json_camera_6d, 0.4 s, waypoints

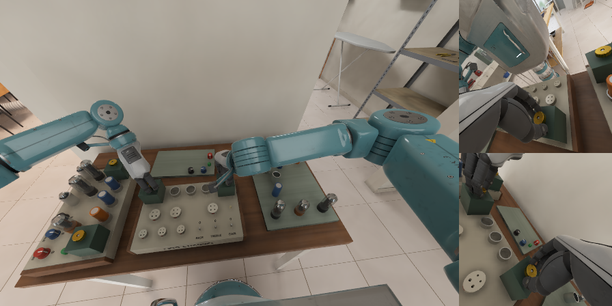R -14 79 509, 1 69 72, -42 -65 63, 23, tips 16 26 124, 22 66 126, 4 63 126. L -258 99 491, 0 68 73, -71 -52 48, 23, tips 15 -27 124, 21 -67 126, 3 -64 125. Base. Head -6 47. Camera 551, 0 -69 -73
{"right": {"position": [-0.014, 0.079, 0.509], "rotation": [-0.906, 0.314, -0.283, -0.422, -0.653, 0.629], "gripper": 0.023, "thumb": [0.016, 0.026, 0.124], "index": [0.022, 0.066, 0.126], "middle": [0.004, 0.063, 0.126]}, "left": {"position": [-0.258, 0.099, 0.491], "rotation": [-0.705, 0.516, -0.487, -0.709, -0.516, 0.481], "gripper": 0.023, "thumb": [0.015, -0.027, 0.124], "index": [0.021, -0.067, 0.126], "middle": [0.003, -0.064, 0.125]}, "base": [0.000, 0.000, 0.000], "head": [-0.108, 0.812]}

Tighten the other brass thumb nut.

{"right": {"position": [-0.014, 0.079, 0.508], "rotation": [-0.330, 0.684, -0.651, -0.944, -0.234, 0.233], "gripper": 0.035, "thumb": [0.016, 0.023, 0.124], "index": [0.021, 0.073, 0.125], "middle": [0.004, 0.071, 0.126]}, "left": {"position": [-0.257, 0.099, 0.491], "rotation": [-0.148, 0.721, -0.677, -0.989, -0.106, 0.102], "gripper": 0.033, "thumb": [0.015, -0.024, 0.124], "index": [0.021, -0.071, 0.126], "middle": [0.004, -0.070, 0.125]}, "base": [0.000, 0.000, 0.000], "head": [-0.108, 0.812]}
